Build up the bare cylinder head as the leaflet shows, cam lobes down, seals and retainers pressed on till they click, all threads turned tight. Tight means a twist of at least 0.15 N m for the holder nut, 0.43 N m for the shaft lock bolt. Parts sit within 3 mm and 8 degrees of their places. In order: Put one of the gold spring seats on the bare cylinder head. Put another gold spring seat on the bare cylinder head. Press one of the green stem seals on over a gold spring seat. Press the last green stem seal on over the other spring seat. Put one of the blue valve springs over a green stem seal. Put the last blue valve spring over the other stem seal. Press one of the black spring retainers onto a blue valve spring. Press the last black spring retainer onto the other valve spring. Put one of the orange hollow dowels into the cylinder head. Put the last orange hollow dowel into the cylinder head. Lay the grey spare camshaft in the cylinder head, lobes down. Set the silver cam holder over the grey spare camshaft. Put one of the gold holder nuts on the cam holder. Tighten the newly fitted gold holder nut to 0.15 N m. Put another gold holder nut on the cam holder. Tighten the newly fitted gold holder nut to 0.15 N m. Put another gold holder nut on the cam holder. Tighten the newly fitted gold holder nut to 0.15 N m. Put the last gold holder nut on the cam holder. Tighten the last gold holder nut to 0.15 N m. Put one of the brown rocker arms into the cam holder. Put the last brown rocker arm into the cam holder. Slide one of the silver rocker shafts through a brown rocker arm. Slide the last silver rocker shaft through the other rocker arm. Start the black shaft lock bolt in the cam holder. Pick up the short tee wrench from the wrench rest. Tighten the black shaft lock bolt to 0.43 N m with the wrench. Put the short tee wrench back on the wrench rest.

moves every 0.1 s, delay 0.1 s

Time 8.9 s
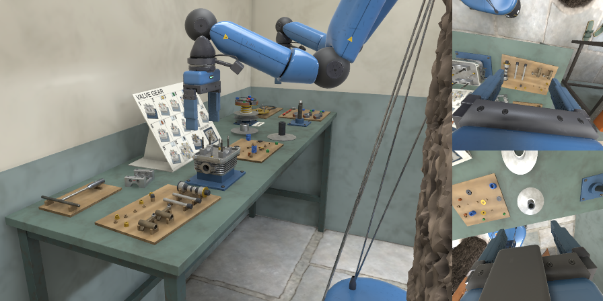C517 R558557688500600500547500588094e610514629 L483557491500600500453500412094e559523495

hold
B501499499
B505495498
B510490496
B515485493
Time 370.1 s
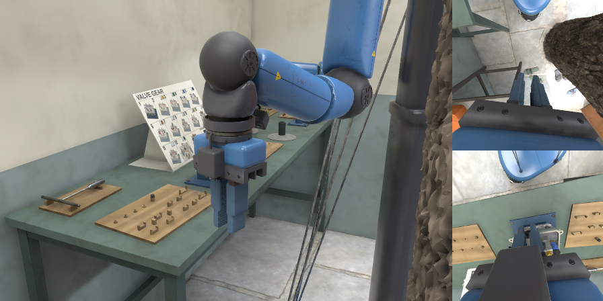C517 R510589556500600499456500410013e590528548 L498569382500600499573499431017e552529438

R485500507
R488500506
R491500505
R494500503
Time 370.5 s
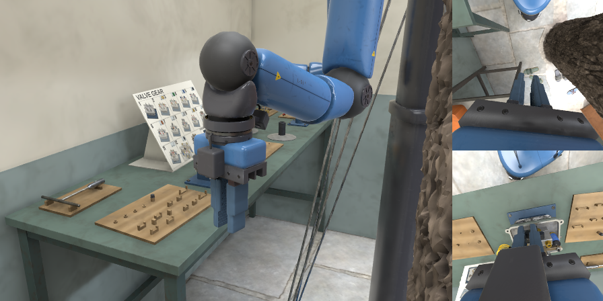C517 R504589559500600500456500410013e583529548 L498569382500600499573499431017e552529438

hold
hold
R499500501500500500510
R499500501500500500503
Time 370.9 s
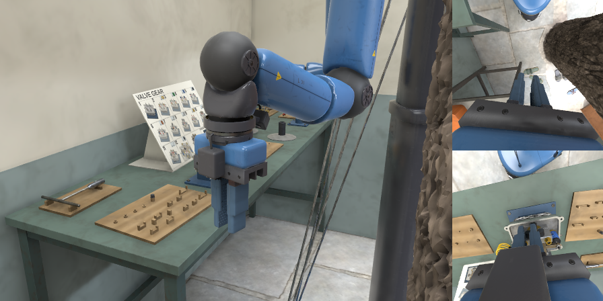C517 R502589559500600499457500410013e581529548 L499569382500600499573500431017e552529438

R499497501
R499493501
R499488501
R498482500
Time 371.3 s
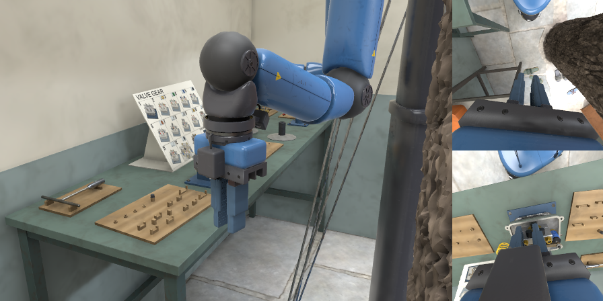C517 R502588559501600499457500410017e581529548 L498569382500600499573499431017e552529438

R498480500
R500482500
R501488500
hold
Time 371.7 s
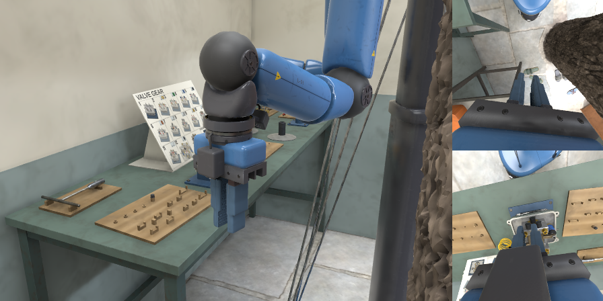C517 R502580560500600499457500410016e580529549 L498569382500600499573499431017e552529438

hold
R500500500
hold
B501500497
B504500488
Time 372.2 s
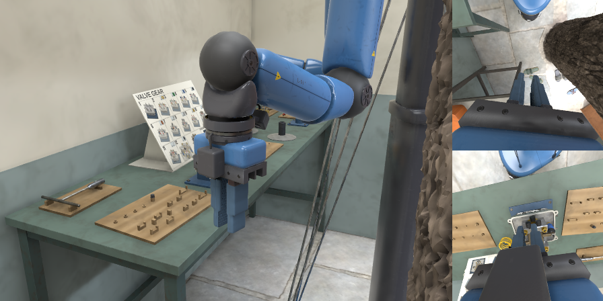C517 R502579560500600499456500410016e580529549 L498569382500600499573499431017e552529438

B507500474
B511499461
B515498450
B518498441
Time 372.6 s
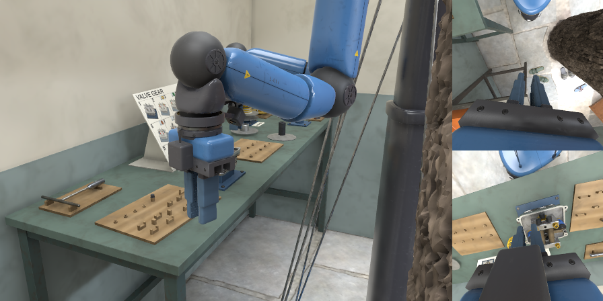C517 R505579567500600500448500414016e582529549 L485569391500600500566500425017e546529441

B520498434
B521498430
B521497428
B521497428
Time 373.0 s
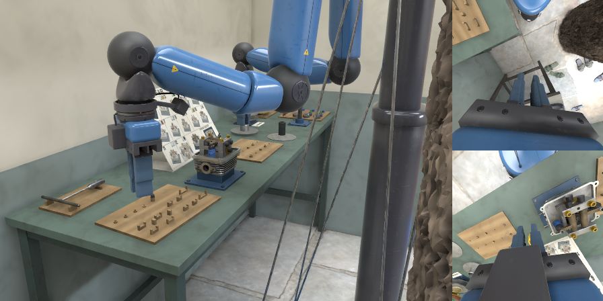C517 R513579585500600499432500427016e584529551 L457569417500600499549499413017e527529453

B520498431
B518498436
B516498444
B514499454
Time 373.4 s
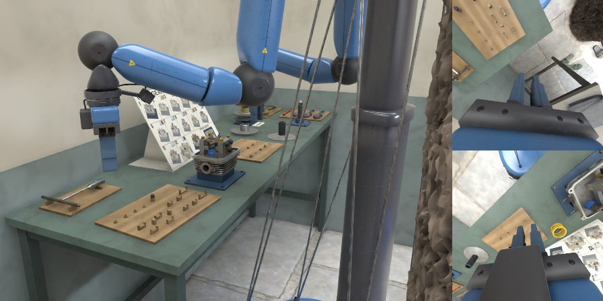C517 R525579601500600499418500443016e588529553 L435569448500600499530499405017e512529468

B510499466
B506499479
B502500491
hold
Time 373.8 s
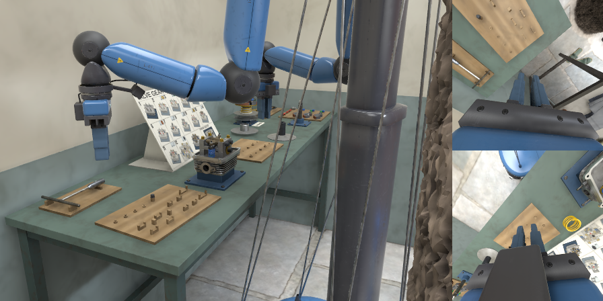C517 R532579607500600499413500451016e590529553 L428569463500600499521499402017e505529478

hold
hold
hold
hold
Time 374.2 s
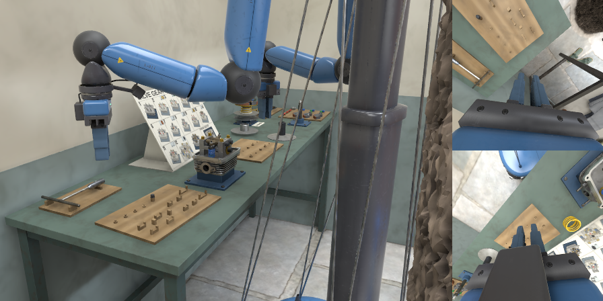C517 R532579606500600499413500450016e590529553 L428569462500600500521500402017e505529478

R505499506500510500500 L503506510500496500503
R511497510500521500500 L506514520500491500500
R517496514500532500500 L510522531500486500500
R522495519500540500500 L512528539500483500500
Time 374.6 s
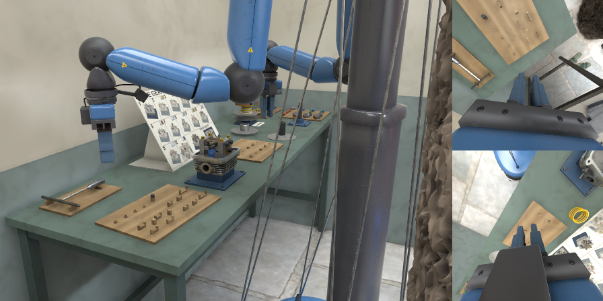C517 R535578610500600499404500471016e590529553 L430573469500600499530499405020e507529479

R524494521500543500500 L513531543500481500500
R523494522500544499500 L513532545501480501500
R523495522500545499500 L513532546501480501500
R523495521500545499500 L513532545501480500500
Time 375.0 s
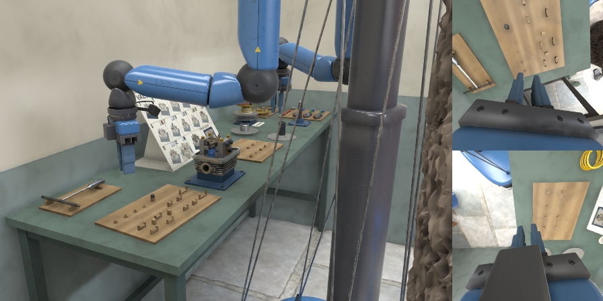C517 R546576619499600499407500537016e589529553 L436587488500600499557499418020e515529479

R523494521501545499500 L514532545501480500500
R523494521501545499500 L513531544501480500500
R524494520500545500500 L511529537501483500500
R524495519500545500500 L508527528501487500500
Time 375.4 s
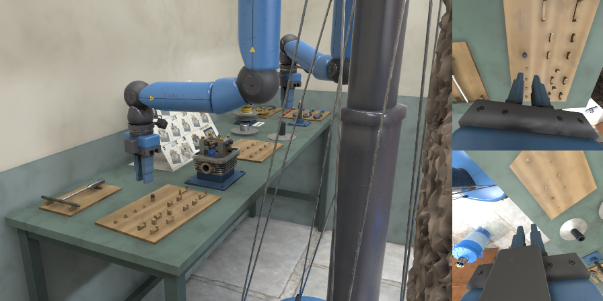C517 R556573628500600500453500588016e586529555 L442601507500600499578499438020e515529478

R525496516500545499500 L505524518501492500500
R526497513500544499500 L502520509
R527497510500545499500 L501512503500499500500
R527497508500545500500 L500504500
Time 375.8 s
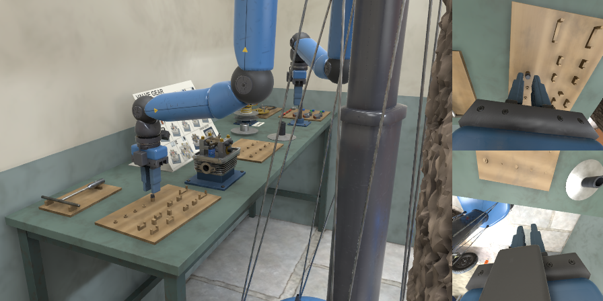C517 R568572635500600500520500598016e585529558 L444611514501600499584499446020e512529479

R527497508500545500500
R527497509500545499500
R527497509500545499500
R527497509500544499500
